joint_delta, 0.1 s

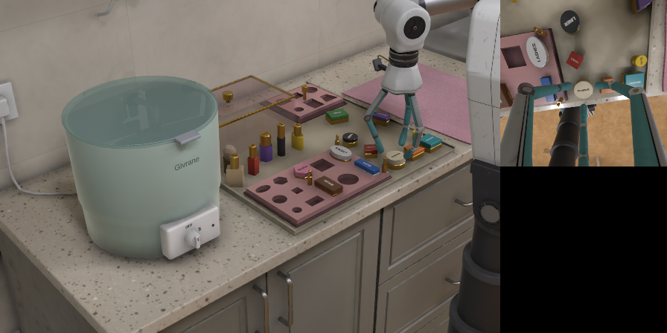R joints 57 65 -73 125 -110 87 17, 343 -219 53, 0 0 -100, -75 -66 0, 53, tips 0 -33 199, 28 16 199, -28 16 199. Torso joints 435. Base. Camera -387 1062 879, 58 -63 -51, -75 -66 -4

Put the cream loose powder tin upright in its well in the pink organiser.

R497499498499496497501501t500500500i499499500m501500500 B500500500
